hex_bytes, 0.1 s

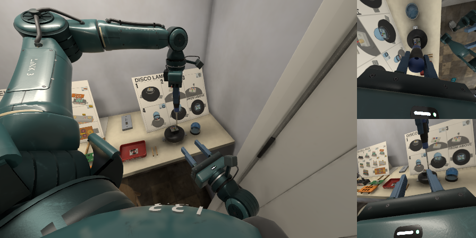R 45 354 263, -54 0 84, 84 0 54, 50. L -8 256 442, 0 100 -1, -6 -1 -100, 33. Base. Head 33 40. Camera 494, 0 64 77, 100 0 0

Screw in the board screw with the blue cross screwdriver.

8008008008008008008C37FF8018047FC7FD9C7FF7800800800800800
